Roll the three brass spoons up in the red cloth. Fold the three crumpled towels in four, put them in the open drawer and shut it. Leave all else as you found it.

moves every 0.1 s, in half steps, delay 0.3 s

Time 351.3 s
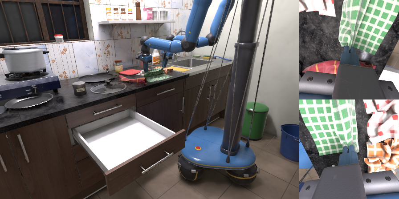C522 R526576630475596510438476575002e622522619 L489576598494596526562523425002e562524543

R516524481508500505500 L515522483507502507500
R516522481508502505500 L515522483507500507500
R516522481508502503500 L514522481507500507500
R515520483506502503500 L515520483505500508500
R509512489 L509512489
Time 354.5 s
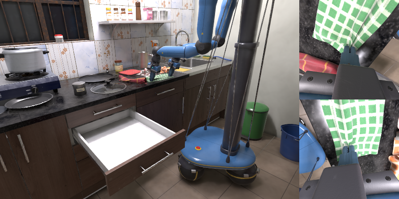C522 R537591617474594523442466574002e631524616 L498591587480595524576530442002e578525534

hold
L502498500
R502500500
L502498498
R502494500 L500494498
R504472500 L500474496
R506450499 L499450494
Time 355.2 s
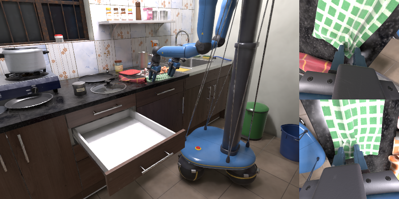C522 R537591617474594523442466574023e631524616 L498591587480595523576530442024e578525533

R508440501 L501440492
R508446501 L501446492
R506468501 L499466494
R502490500
hold
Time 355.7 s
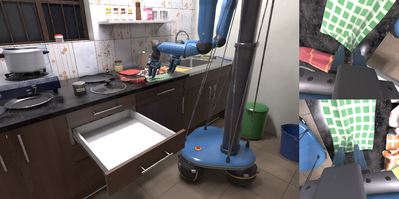C522 R539582617474594523442466574023e633525616 L498582586480595524576530442024e580525533

hold
hold
hold
R488498501498486496513 L508498505500488496512
R476496502495472492500 L515496511501476494500
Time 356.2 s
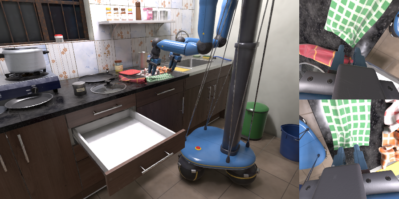C522 R539578617474594523442466574023e634525616 L498578585480595523576530442024e580525533

R472496502493466493500 L517496513503474494500
R472496502493466493500 L519498512503472492500
R474496500495466492500 L519496512503472492500
R472496500495466492500 L517496513503474492500
R474496502495466492500 L517496513503474492500
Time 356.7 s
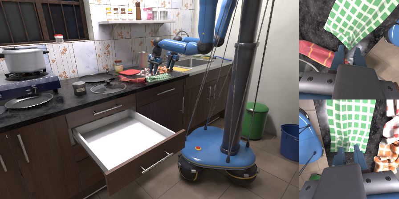C522 R534577618475596514426472561030e630524617 L501577587481596522586527456032e580525532

R474496502493466493500 L517496511503474494500
R474496502493468491500 L519496510503474494500
R474496502495468492500 L519496512503472492500
R476496502495466492500 L517496513503472492500
R476496502495466492500 L517496513505474492500
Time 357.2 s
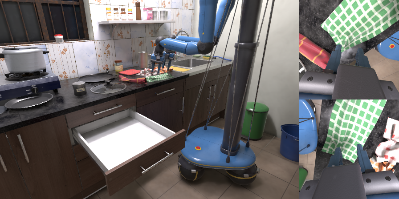C522 R527576618480598501408481535036e620522618 L506576591482596520596521481036e581525532

R474496502493466493500 L519496512505474492500
R474496504493466491500 L517496511503474492500
R476494504495468492500 L517496511503474494500
R476494502495468492500 L517496513503474494500
R476496502495466492500 L519498512503474492500
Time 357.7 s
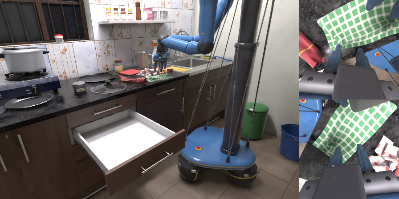C522 R520575619489599491401489503036e608517620 L511575594485597519599514508036e581525531

R474496504495466492500 L519496512503474492500
R474496504495468492500 L519496512503474492500
R474494504493468493500 L517496513503472492500
R476494504493466493500 L517496513503472492500
R478494506495468492500 L517496511503476494500
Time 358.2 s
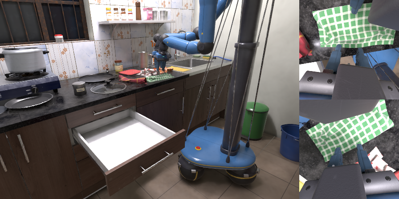C522 R513574620501599484404496472036e593509622 L516574597487597518594506533036e581525531

R488496503498482496500 L510498505502486496500
L504500502
R502500500500500500500
hold
hold
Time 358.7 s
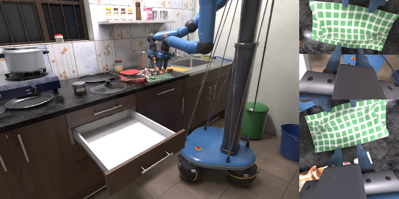C522 R507573621511598481414500449036e578496625 L520574600489598518586500551036e580525531

hold
R500510500e498510500 L500510500e500510500
R500526500e498526500 L500526500e500526500
R500536500e500538500 L500536500e502538500
R500536500e500540500 L500536500e500540500
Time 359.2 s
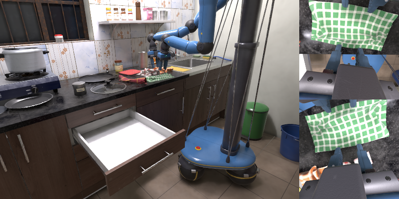C522 R508573621511598481414500449036e578496625 L520574600489598518586500551036e580525531

R500526500e500530500 L500526500e500530500
R500512500e500512500
Re498500500
hold
hold
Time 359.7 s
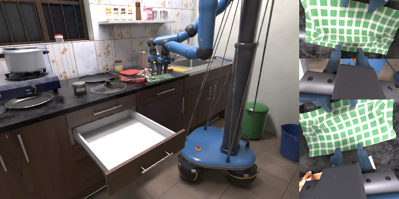C522 R507582621511598481414500449036e578505625 L520582600489598518586500551036e580534531

hold
R500510496500498500500 L500514498500498500500
R501522492502496500500 L500526498500496500500
R501526490502496502500 L502528498500496498500
R501526490502496502500 L502526498500496498500
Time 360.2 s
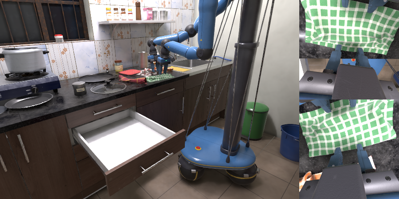C522 R508583621511598481414500449036e578504625 L520583600489598518586500552036e580534531

R501526490502496502500 L502528498
R501524492502496502500 L502526498500498500500
R500514496 L500514498500498500500
L500504498
L500500500
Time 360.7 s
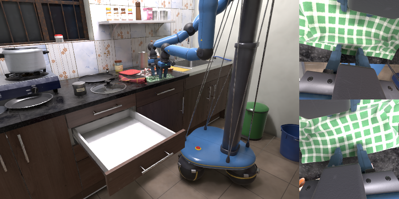C522 R508590618511598483416500446036e575502623 L520590599489598517584500554036e581534530

hold
R502500500
R502506498 L500504500
R500512498 L500506500
R500510498
R500508500
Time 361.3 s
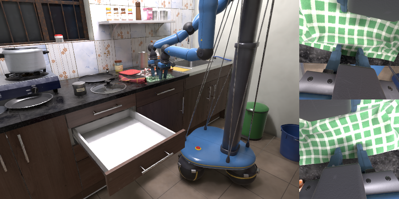C522 R508591618511598484416500445036e574500623 L520592599489598517584500555036e581534530

R502508500
R504508500500500498490 L500502502500500500490
L498504502
R504506500 L498504500
hold
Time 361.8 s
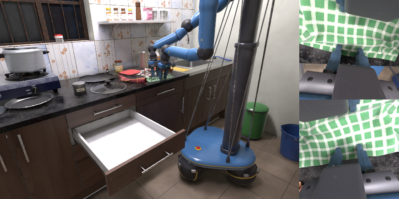C522 R508593618510598484416500445036e570494623 L521592599489598517584500555036e581534530

hold
L500504500
R504506500500500500490 L500506500500500500490
L500504500500500500490
hold
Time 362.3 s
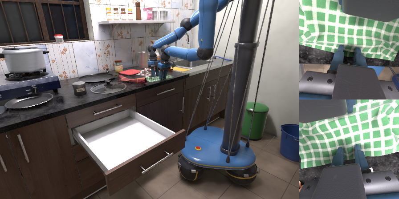C522 R507592618511598484416500445026e569493623 L520592599489598517584500555026e581534530

hold
R506506499500500498491 L500506500498500498493
hold
R504506500 L500504498500500500500
hold
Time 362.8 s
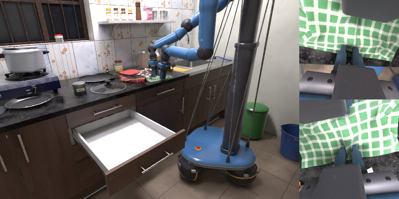C522 R507593618510598484416500445017e570495623 L520592600489598517584500555017e581534530

hold
L500506500
R504506502500500500495 L500506500500500500495
L500504500500500500495
hold
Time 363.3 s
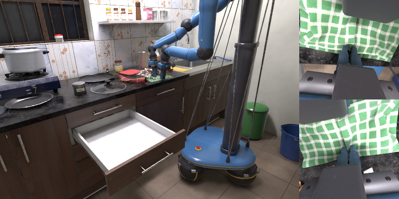C522 R508593618511598484416500445007e569494623 L520592600489598517584500555009e581534530

L500506498
L500506498
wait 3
R504508500
hold
R504506500
L500508500
hold
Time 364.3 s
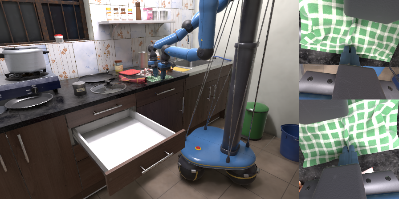C522 R508593618510598484416500445002e571496623 L520592600488598518584500555003e581534530

L500506498
hold
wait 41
R502500500 L500500498
R502492500 L500492498
R502486500 L500486500
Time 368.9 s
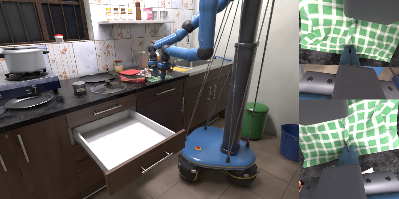C522 R508593618510598484416500445002e572497623 L520592600488598518584500555003e581534530

R502480500 L500482500
R502468500 L502468500
R500456500 L502454500
R502452500 L502450500
R502454502 L500454500
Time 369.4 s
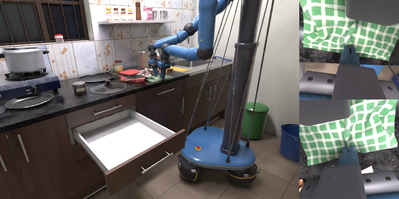C522 R508590618511598484417500445002e576502622 L520590600489598517584500555003e581534530

R500472502 L500474500
R500492500 L500492500
hold
hold
hold
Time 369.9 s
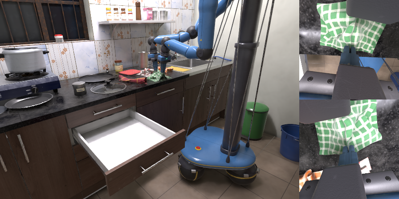C522 R508579618510598484417500445002e580507622 L520578599489598517584500555003e580534531

R502466500498502502500 L500468500498502502500
R502434502496504504500 L498436500496502504500
R504424502494504505500 L498424500494504505500
R506430503494506505500 L498430500494506505500
R508452505496516504500 L498454504497514506500
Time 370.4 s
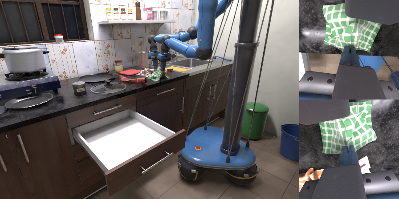C522 R508573618509598483416498446002e582508622 L520573600488598517584501554003e580534531

R514480505499524506500 L497480506499524506500
R519490506499528508500 L495490506499530508500
R519490508499530508500 L495490506499530508500
R519490508499530506500 L497490506499530508500
R517490509499530506500 L497490506501528508500
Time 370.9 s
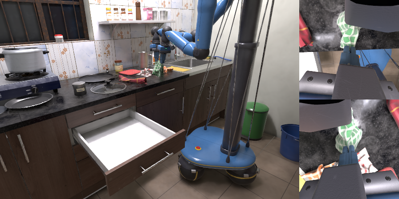C522 R511560619500598480409492459002e588514623 L519561600485598516591508541003e577534535

R517490509499530508500 L497490506501528508500
R517490509501528508500 L497490506499530508500
R519490508501528508500 L497490508499530508500
R519490508499528508500 L497488508499528508500
R519490508499530508500 L497488506499528508500
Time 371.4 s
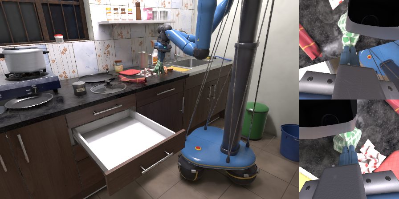C522 R516557622487597480402484487002e599521624 L518558602482596520598516514003e577534535

R517490511499530508500 L497490506501530508500
R517490511499530508500 L497490508501530508500
R519490508501528508500 L497490508499528508500
R519490510501528508500 L497488506499530510500
R517490511499528506500 L497490506501528508500
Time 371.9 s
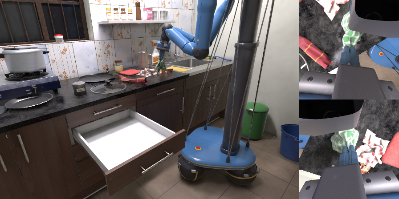C522 R521555624474595485404476515002e609527623 L517555604481595525596523486003e576534536

R510494505498518504500 L498494504500516504500
hold
hold
hold
hold
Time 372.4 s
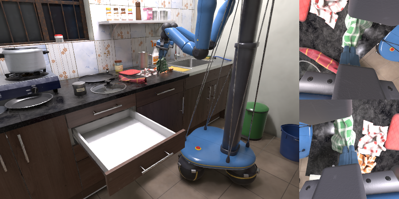C522 R525552626466594491411471535002e617530622 L517553606481594529589529465003e575534536

hold
hold
R532502503500502500500 L532502501500502500500
R565506504502504500500 L563506505500506500500
R579506503502504500500 L575506506500506502500
R581504503500506500500 L575504506500506502500
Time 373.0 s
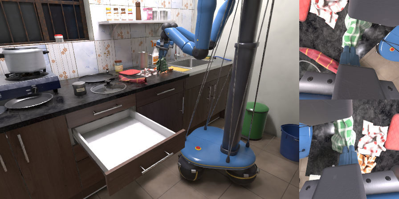C522 R524552626466594491411471535002e617530622 L516553606481594529589529466003e576534536

R577506505500506500500 L573504506500506500500
R575508506500504500500 L571506504500506498500
R573508506500504498500 L571508504500506498500
R571508504500506498500 L571508506
R567516504500504496500 L565516506500504496500
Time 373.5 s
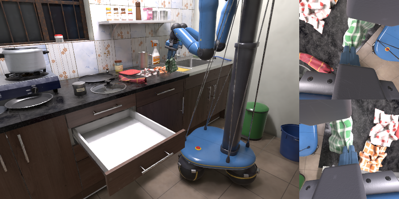C522 R545554627465594494413470539002e636534620 L536554607481594530587530461003e581534527

R561524507497502494500 L557522507497504494500
R555526507495502492500 L553526509497504492500
R553526507497504490500 L551526510497504490500
R553526507497504490500 L553526507495502490500
R551524508497502492500 L549524508495502492500
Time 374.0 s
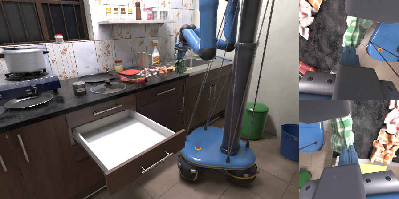C522 R564558629467594494414473542002e655533616 L554558609484594529586528457003e581533520

R533514505 L531514505
hold
hold
hold
hold
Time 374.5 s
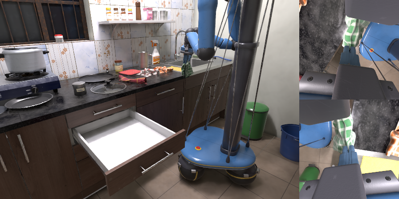C522 R577564631474596492413480545002e665532612 L567564611491596526587521455003e579533520

hold
hold
hold
hold
B500500501
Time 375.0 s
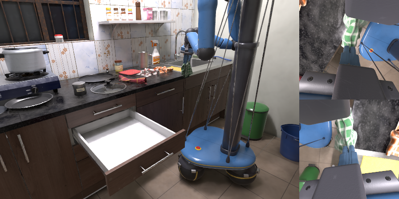C522 R577564631474596492413480545002e665532612 L567564611491596526587520455003e579533520

B501501506
B502503514
B502505522
B503507530
B504510539
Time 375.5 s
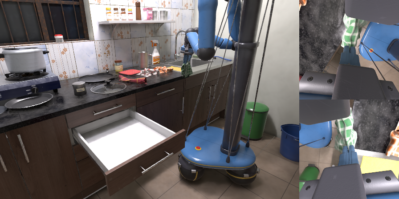C522 R576564630474596492413480544002e664532612 L566564610491596526587520455003e579533519

B505511546
L500500498 B505512552
B506514558
B507516564
B507516569
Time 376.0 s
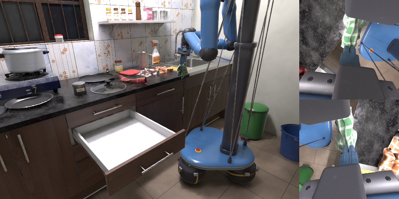C522 R562564619475596488407480531002e650532614 L555564598487596525593520469003e582533508

B507517573
B507518576
B508519579
B508519580
B508520580
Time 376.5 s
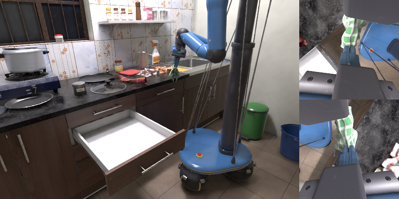C522 R543564598479596483402480508002e632532614 L542564576482596521598520491003e588533496

B507520579
B507519579
B507518577
B508517574
B507517570
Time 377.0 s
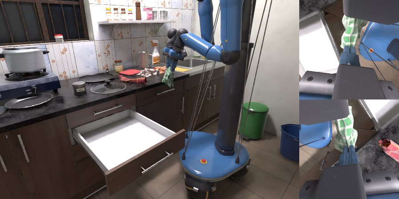C522 R526564561486596477405480475002e602532604 L532565539476596514595520524003e604533478

B506516566
B506514560
L502498500 B506512554
B505511548
B504510540
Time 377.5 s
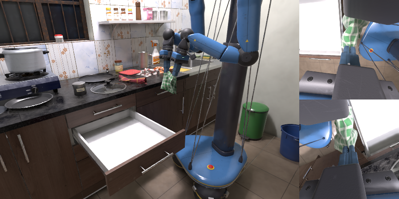C522 R522564531492596474414480452002e587532594 L533565511473596507586520547003e616533471

B504508532
B503506525
B502504517
B501502508
hold
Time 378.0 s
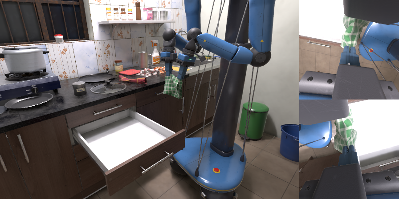C522 R524564509497596473425480437002e576532582 L539564492472596502576520562003e628533467

hold
hold
hold
hold
hold
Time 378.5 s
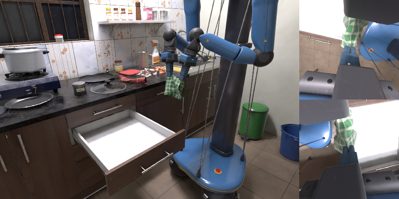C522 R525564506498596473426480436002e575532581 L540564490472596502574520564003e629533467

hold
hold
hold
hold
hold
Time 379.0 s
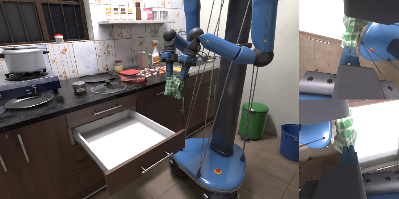C522 R525564506498596473426480436002e575532581 L540564489472596502574520564003e629533467

R500502500 L500502500
R500510500e500510500 L500510500e500510500
R500522500e500524500 L500522500e500524500
R500530500e500534500 L500530500e500534500
R500538500e500538500 L500538500e500538500
R500546500e502540502 L500546500e502540500
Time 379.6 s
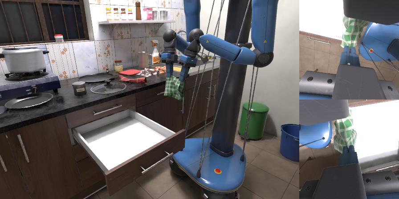C522 R525566506498596473426480436002e575532581 L540566490472596502574520564003e629534467

R500550500e502540502 L500550500e504540500
R500546500e502540502 L500546500e502540500
R500542500e500540502 L502542500e502540500
R500538500e500540500 L502538500e502540500
R500536500e500540500 L500536500e500540500
